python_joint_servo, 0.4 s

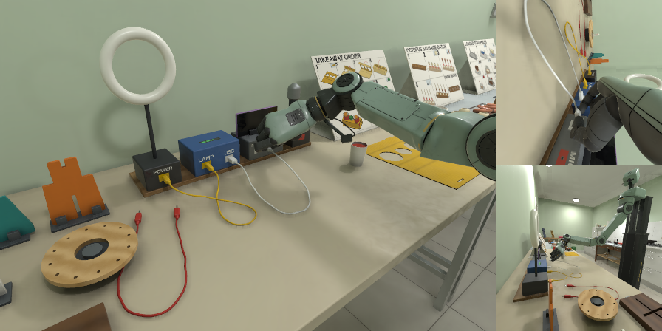R joints 9 31 66 52 -67 -124, 811 37 60, 73 4 -68, -2 100 4, 1, tips 23 41 129, 24 68 130, 8 54 75, -13 52 67. Torso joints 650. Camera 228 492 378, 74 -50 -45, -57 -82 -1
arm.servo_j([0.165, 0.545, 1.158, 0.900, -1.170, -2.163])
arm.gripper.move(0.001)
arm.move_thumb(0.023, 0.041, 0.129)
arm.move_index(0.024, 0.068, 0.130)
arm.move_middle(0.008, 0.054, 0.075)
arm.move_ring(-0.013, 0.052, 0.067)
torso.move(0.650)

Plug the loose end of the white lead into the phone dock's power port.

arm.servo_j([0.156, 0.579, 1.051, 0.906, -1.114, -2.216])
arm.gripper.move(0.000)
arm.move_thumb(0.024, 0.045, 0.127)
arm.move_index(0.025, 0.063, 0.128)
